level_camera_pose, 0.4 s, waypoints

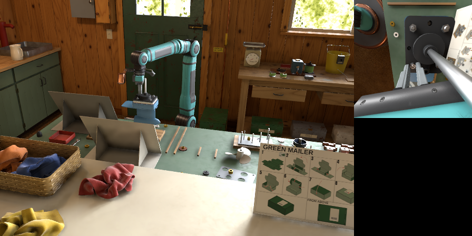R -221 683 1883, 0 100 1, 1 1 -100, 17. Base. Camera 967, 1 41 91, 100 -2 0
R445671721500600501501501400017 B500500500

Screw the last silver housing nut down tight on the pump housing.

R445671721500600500435500424006
